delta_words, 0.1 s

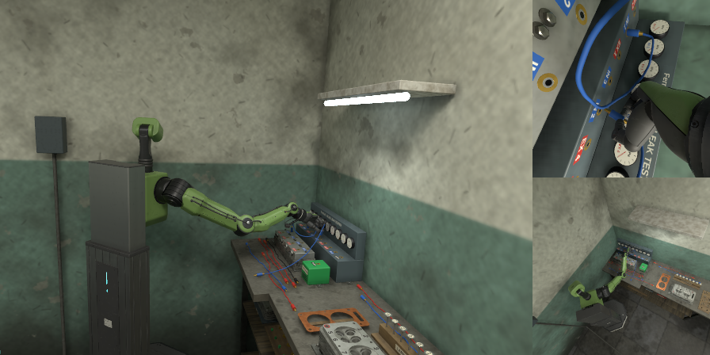R 332 565 1754, 78 49 -40, 42 7 91, 1, tips 21 36 105, 18 57 108, 7 46 62, -10 44 55. Base. Camera 1513, 1 16 99, 100 -5 0

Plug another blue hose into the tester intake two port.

R right 0 tipaway 0 close 1t498511495i503489493m500500499r499501499 B500500500
